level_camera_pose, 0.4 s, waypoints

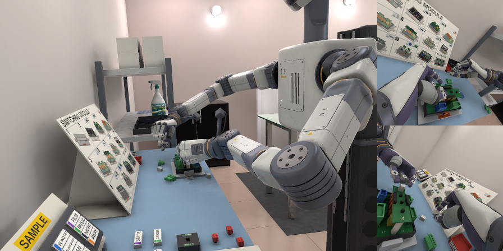R -120 264 1062, -22 80 -55, -37 -59 -71, 2, tips 16 34 124, 16 58 125, 7 45 64, -10 42 57, -22 41 52. L -20 260 960, -17 36 92, 98 3 17, 11, tips 15 -28 125, 15 -65 125, 6 -43 74, -10 -40 66, -21 -39 60. Base. Camera 351, -1 18 98, 100 6 0
R470566515478580445463441429002t500500500i500500500m500500500r500500500l500500500 L495565490483536592598503517011t500500500i500500500m500500500r500500500l500500500 B500500500

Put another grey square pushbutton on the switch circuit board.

R475563515474577442510443419000t500508498i501493498l501499501
